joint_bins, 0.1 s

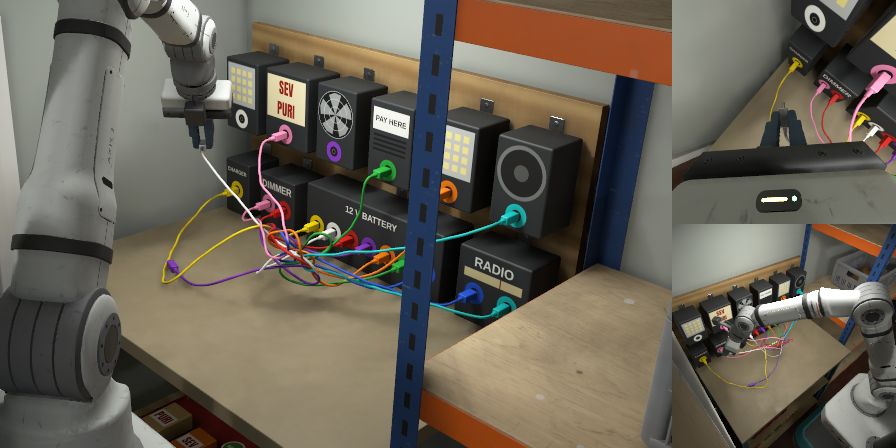R joints -39 26 92 5 35 -10, 560 422 199, 33 33 -89, 71 -70 1, 11. Torso joints 441. Camera -289 -744 667, 65 64 -40, 71 -70 4

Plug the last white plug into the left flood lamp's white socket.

123 135 114 110 140 168 0 128
